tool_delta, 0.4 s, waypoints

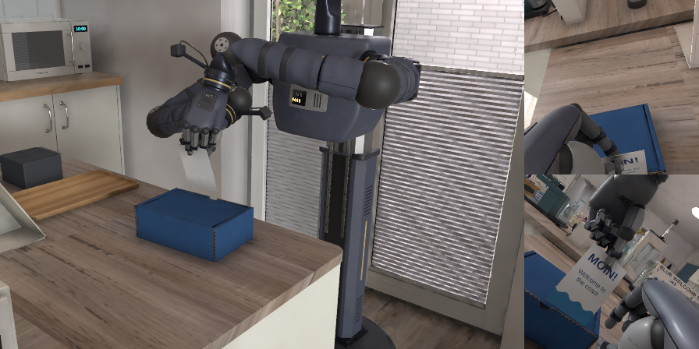R -144 384 1217, -27 86 -43, -46 -51 -73, 6, tips 15 31 125, 15 62 126, 7 44 74, -10 40 66, -21 39 60. L -143 326 1125, -18 92 35, 26 -30 92, 0, tips 15 -40 124, 17 -50 125, 6 -45 63, -10 -42 56, -22 -42 51. Base. Camera 1379, 1 32 95, 100 -2 0

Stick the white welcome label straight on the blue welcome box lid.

R500501498501500500501t500500500i500501500m500499499r500500500l500500500 L499465489468490488500t502486495i503514494m500500500r500499499l501501500 B500500500
